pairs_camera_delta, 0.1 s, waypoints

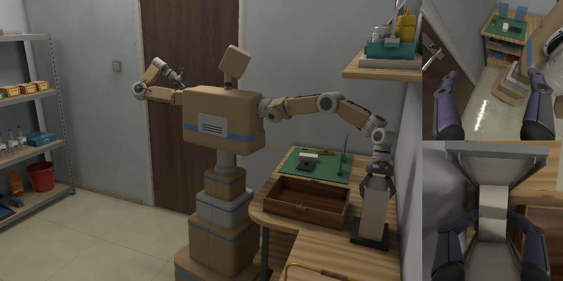R 612 221 1247, -15 99 -1, -90 -13 41, 46, tips 0 -31 146, 0 31 146. L -116 -309 2112, 80 60 6, -12 26 -96, 126, tips 0 75 146, 0 -74 147. Base. Camera 1554, -1 -95 -33

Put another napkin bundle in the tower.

R: position x=-1 y=+5 z=+1 rotation rx=+0.2 ry=-0.4 rz=-0.5 grip=-14 thumb thumb_x=+0 thumb_y=+8 thumb_z=-2 index index_x=+0 index_y=-13 index_z=-3 | L: position x=+0 y=+0 z=+0 rotation rx=+0.0 ry=+0.0 rz=+0.0 | base forward=+0 left=-1 turn_left=-0.1
